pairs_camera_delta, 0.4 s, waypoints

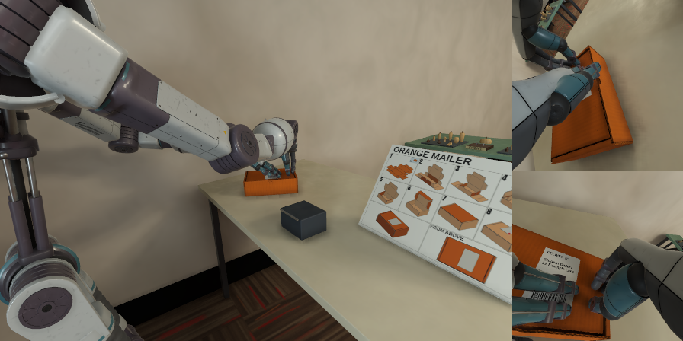R 160 1 1273, 8 95 30, 29 -31 91, 15, tips 21 40 153, 29 74 154, 6 76 154. L -15 45 1251, -7 88 48, -99 1 -17, 37, tips 73 -128 92, 38 -178 119, 5 -192 124. Base. Camera 481, -9 -95 -29

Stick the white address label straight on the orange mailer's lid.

R: position x=+3 y=+23 z=+4 rotation rx=-0.9 ry=+0.1 rz=+0.1 grip=+3 thumb thumb_x=+0 thumb_y=+0 thumb_z=+0 index index_x=+0 index_y=+2 index_z=+1 middle middle_x=+0 middle_y=+0 middle_z=+1 | L: position x=-4 y=+12 z=+7 rotation rx=-0.5 ry=-0.8 rz=+1.6 grip=-2 thumb thumb_x=+1 thumb_y=+1 thumb_z=+0 index index_x=+0 index_y=+1 index_z=+1 middle middle_x=+1 middle_y=+3 middle_z=+3 | base forward=+0 left=+0 turn_left=+0.0
